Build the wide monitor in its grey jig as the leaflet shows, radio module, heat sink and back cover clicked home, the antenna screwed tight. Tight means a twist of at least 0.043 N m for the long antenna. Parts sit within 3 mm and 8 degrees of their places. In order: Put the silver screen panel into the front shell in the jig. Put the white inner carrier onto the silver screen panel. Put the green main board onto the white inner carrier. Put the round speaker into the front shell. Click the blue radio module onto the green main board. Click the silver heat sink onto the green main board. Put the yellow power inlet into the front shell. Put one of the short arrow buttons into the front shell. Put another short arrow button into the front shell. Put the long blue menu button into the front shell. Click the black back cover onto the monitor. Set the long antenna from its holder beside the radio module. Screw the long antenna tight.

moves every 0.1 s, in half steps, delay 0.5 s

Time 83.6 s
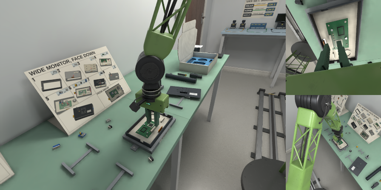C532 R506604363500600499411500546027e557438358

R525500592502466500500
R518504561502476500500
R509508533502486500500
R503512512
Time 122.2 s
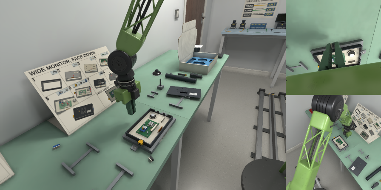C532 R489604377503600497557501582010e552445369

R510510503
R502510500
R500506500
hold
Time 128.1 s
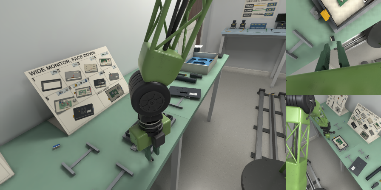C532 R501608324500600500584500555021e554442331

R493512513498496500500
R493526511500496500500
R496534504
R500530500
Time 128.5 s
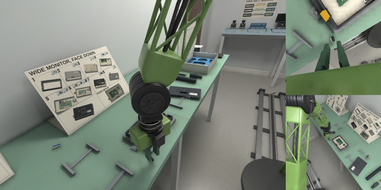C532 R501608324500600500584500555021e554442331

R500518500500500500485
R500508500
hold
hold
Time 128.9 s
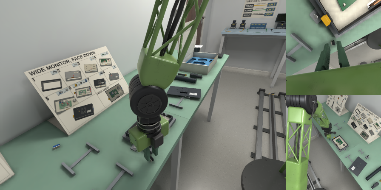C532 R500613325500600500582500557021e551445332

hold
hold
hold
hold
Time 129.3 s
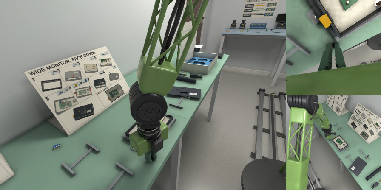C532 R500615325500600500582500557010e549447332

R500492500
R502478500
R505458508
R508446519500496498500
R517454547498490498500
R527474574496484498500
R538490603496480496500
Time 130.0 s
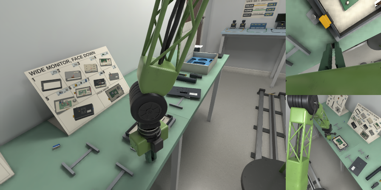C532 R500614325500600500582500557010e551446332

R548496618495478494500
R551500626495476494500
R549500626498476496500
R543500612498478496500
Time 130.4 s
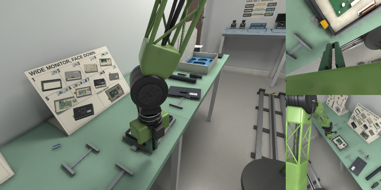C532 R504604335501600498578500562010e557438340

R535500591498480496500
R524504560500486496500
R513506533
R505510512
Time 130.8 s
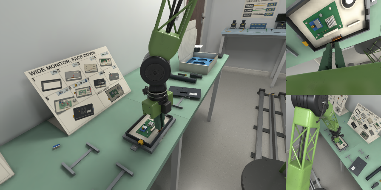C532 R514604361504600495566501575010e560435359

R502510504500498500500
R500506500
R500502500
hold
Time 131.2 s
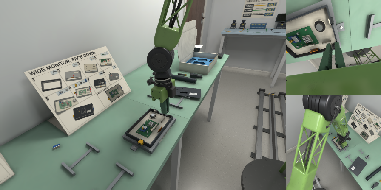C532 R520604374507600495559500581010e561435370

hold
hold
hold
hold
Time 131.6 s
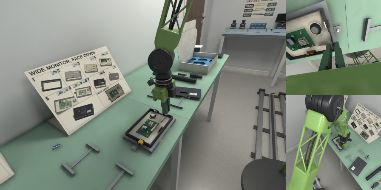C532 R520606375507600495558500582010e560436370

R500504498
R500506498
R500508498
R500506500
hold
R500504502
R502504504
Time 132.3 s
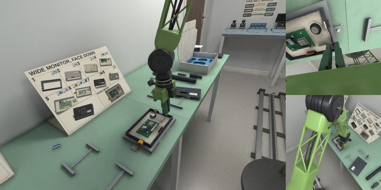C532 R520606375507600495558500582010e560437370

R503504506
R498504504
R496504502
R496504500502500502500
R498506500505500506500
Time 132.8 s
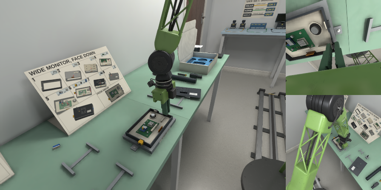C532 R520607375507600495558500582010e559437370

R498508500507500507500
R498508500507500509500
R498508500505500508500
R500506500503500506500
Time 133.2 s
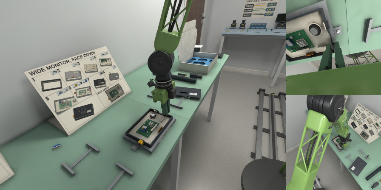C532 R520608375507600495558500582010e559438371

R500504500
hold
hold
hold
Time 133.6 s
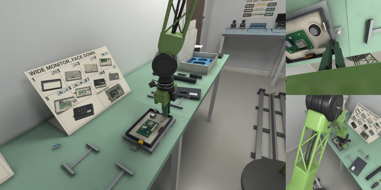C532 R520609375501600499558500582010e559437369

R500502500500500500510
R500500500500500500504
hold
hold
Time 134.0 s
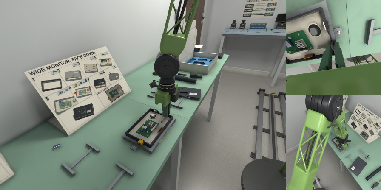C532 R520610375500600500558500582010e559437369

hold
hold
hold
hold
R498490500
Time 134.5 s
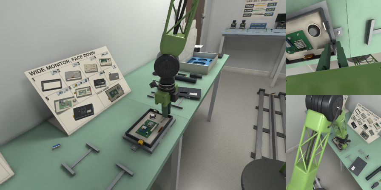C532 R520610375500600500558500582014e559437369

R494480499500502500507
R481476494500510500500
R461480488500522500500
R430488481500538500500
R403494473500552500500
R382500465500560500500
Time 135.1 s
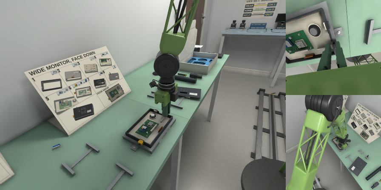C532 R519607375500600500559500581021e560436369

R374502462500564500500
R369502461500564500500
R367502461500564500500
R367500461500566502500
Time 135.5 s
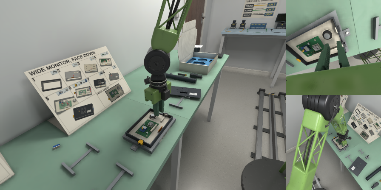C532 R502604370500600500581500559021e558438365

R368502463500566502500
R370502463500564502500
R367502461500564502500
R367502461500566502500
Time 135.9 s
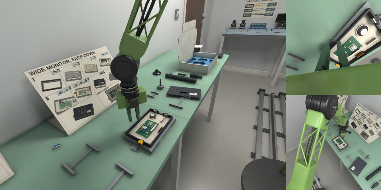C532 R475604362501600500599499515021e547449358

R368502463500564502500
R374502464500562502500
R380502464500560502500
R392502468500556502500
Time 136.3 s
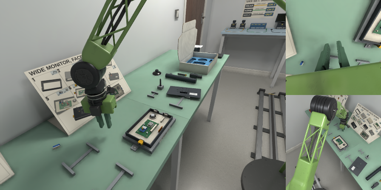C532 R446604354501600500595499468021e536464353

R405504475500550502500
R432508483500536502500
R459516488498522502500
R481514494498512502500
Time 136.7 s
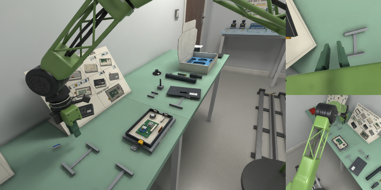C532 R423604347501600500574500433021e524486348

R494512499500504502500
R498508500
hold
hold
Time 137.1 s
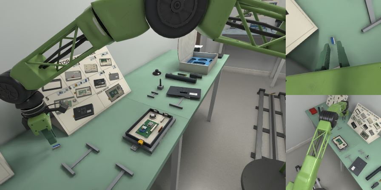C532 R408606343501600500553500415021e517504345

hold
hold
R506506503
R513514507500502500500
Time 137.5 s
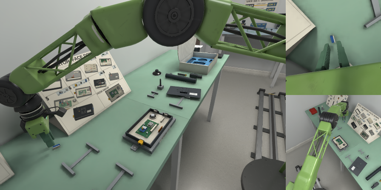C532 R407608343500600500551500414021e516506345

R511526505
R502534502
R500532500
R500518500500500500485
R500506500
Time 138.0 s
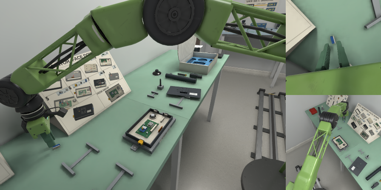C532 R409609343500600500551500414021e517505345

R500504500
hold
hold
hold
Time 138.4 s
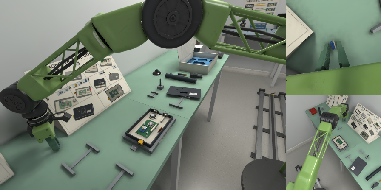C532 R409615344500600500550500414017e516507346

hold
hold
R500492500
R502480502500502500500
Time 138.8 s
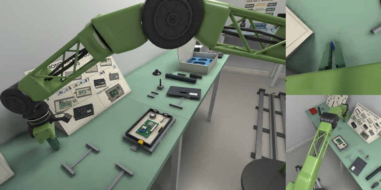C532 R409615344500600500550500414010e516507346

R515460505500506500500
R531446511500510500500
R558450520500520498500
R585470530500528498500
R608488538500534498500
R623492542502538496500
R627498544502538496500
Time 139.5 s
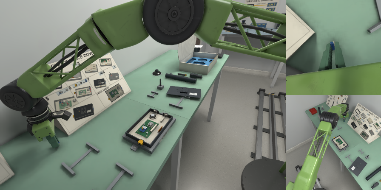C532 R412608345500600500547500412010e519499346

R629500542500538496500
R629498543500538496500
R629498545500540496500
R629500543500540496500
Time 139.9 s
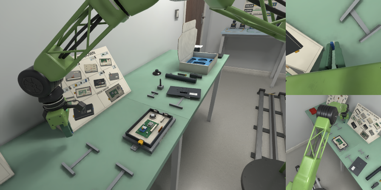C532 R430604351500600500528500404010e529476351

R629500543500538496500
R627500544500538496500
R627498544500538496500
R627498542500538496500
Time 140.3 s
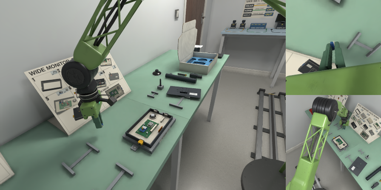C532 R458604360502600500500500400010e540458357

R621500540500538496500
R604500536500534496500
R583502528500528496500
R552504517500518498500
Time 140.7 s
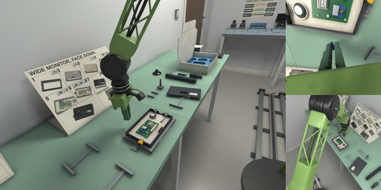C532 R485604369503600499471500404010e551445364

R527508509500510498500
R511510505
R502510502
hold
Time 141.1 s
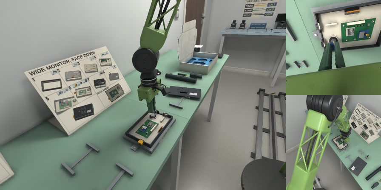C532 R511604378505600497446500416010e559437370

hold
hold
hold
hold
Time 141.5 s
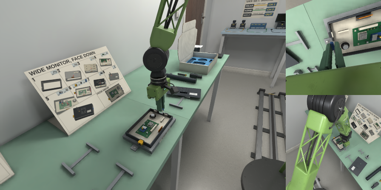C532 R515606379505600497442500419010e559437372

hold
R500504500
R500508498
R500510498
R500506500
R500504502
R502504504
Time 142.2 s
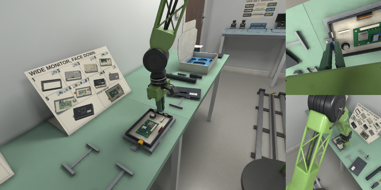C532 R515606379505600497442500419010e559438372

hold
R502506504500500500500
R498504502
R496504502
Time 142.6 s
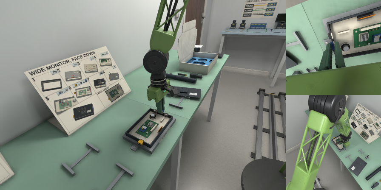C532 R514607379505600497442500419010e558438372

R496506502500500502500
R498506500502500504500
R498506500505500506500
R498508498505500508500
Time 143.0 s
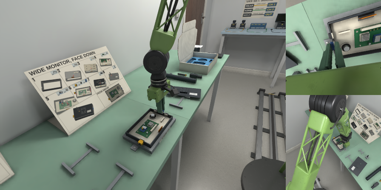C532 R515607379505600497442500418010e558439372

R498506500
R500506500502500504500
hold
R500502500
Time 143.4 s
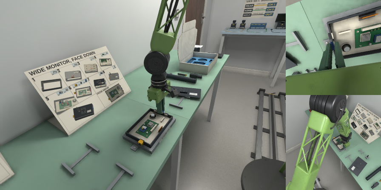C532 R514609379503600498442500418010e558439372

hold
hold
R500502500500500500510
R500500500500500500505
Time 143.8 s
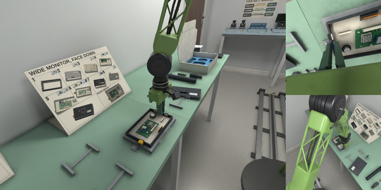C532 R514610379500600500442500418010e557439371

hold
hold
hold
hold
hold
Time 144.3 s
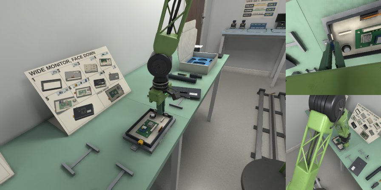C532 R514610379500600500442500418015e557439371

R500492500
R500482500
R500460500
R500440500
R502428500
R500432500
R498452500
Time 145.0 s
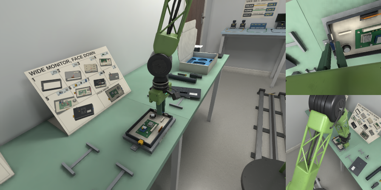C532 R514608379500600500442500418015e559438371

R500472500
R500488500
hold
hold
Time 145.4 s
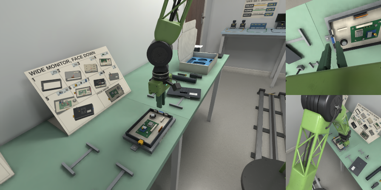C532 R514596379500600500442500418015e568429369

hold
B498497499
B492487497
B483474494
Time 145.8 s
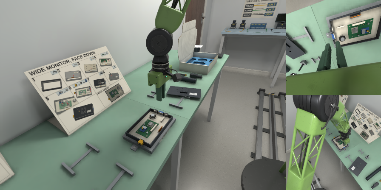C532 R514590379500600500442500418015e571426369

B475462491
B471454489
B471453489
B474457490
